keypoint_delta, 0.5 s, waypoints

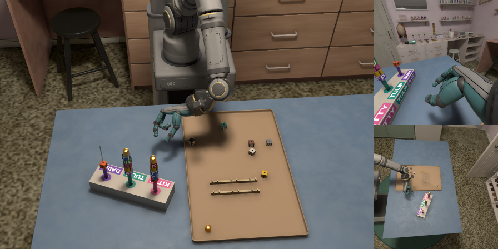R -70 924 863, -40 67 -62, -82 3 57, 13, tips 12 21 105, 13 57 105, 6 36 62. Base. Camera 1852, 0 71 70, 100 0 0

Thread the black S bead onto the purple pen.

R606520533491534545495532562t500500500i500500500m500500499
